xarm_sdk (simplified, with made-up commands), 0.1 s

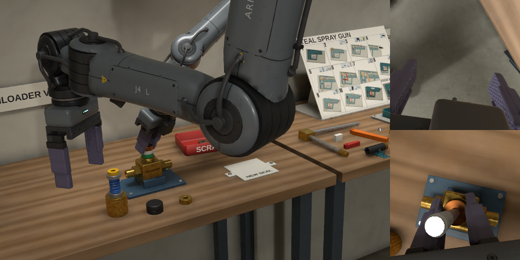R 510 -308 960, 48 -18 -86, -35 -94 0, 28. L 441 89 1071, 0 0 -100, 0 -100 0, 94. Base. Camera -50 794 1421, 34 -88 -33, -94 -34 -5
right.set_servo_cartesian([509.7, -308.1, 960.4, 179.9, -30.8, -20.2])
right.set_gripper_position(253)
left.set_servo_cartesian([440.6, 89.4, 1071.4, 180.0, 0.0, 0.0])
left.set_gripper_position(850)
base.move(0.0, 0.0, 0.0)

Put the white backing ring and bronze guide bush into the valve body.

right.set_servo_cartesian([508.9, -307.8, 959.5, 179.9, -29.8, -20.2])
right.set_gripper_position(416)
left.set_servo_cartesian([439.8, 90.0, 1071.6, 180.0, 0.0, 0.0])
